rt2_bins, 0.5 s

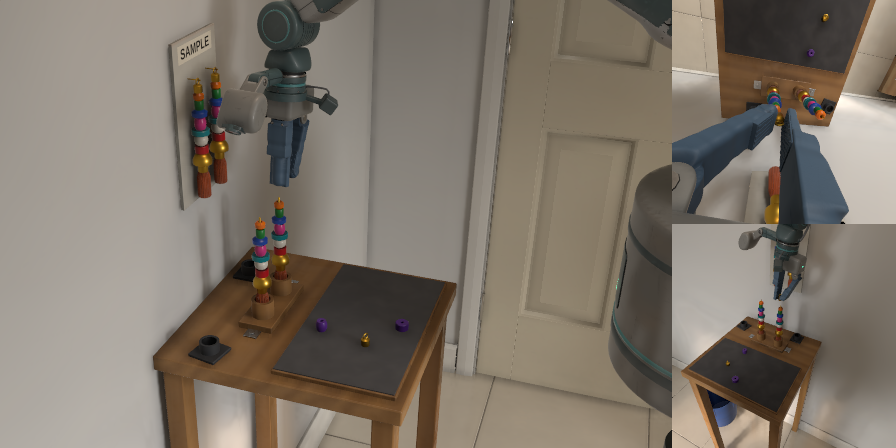R 711 124 1034, -1 12 -99, -9 99 12, 11. Base. Camera -44 1178 1609, 47 -76 -45, -85 -53 1

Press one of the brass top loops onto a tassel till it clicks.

0 133 130 129 129 129 126 232 128 128 128
